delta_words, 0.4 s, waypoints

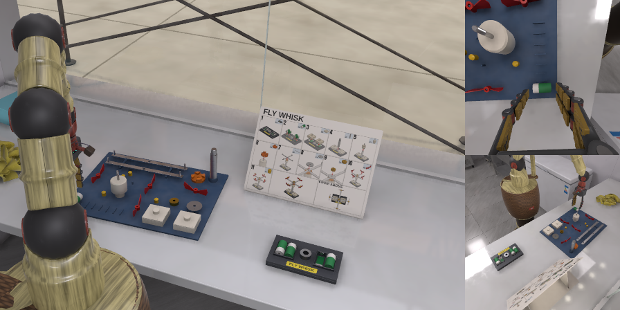R -475 1025 1311, 0 100 0, -26 0 -97, 63. Base. Camera 1094, 2 55 83, 100 -4 0

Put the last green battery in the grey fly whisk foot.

R down 14 away 1 B500500500
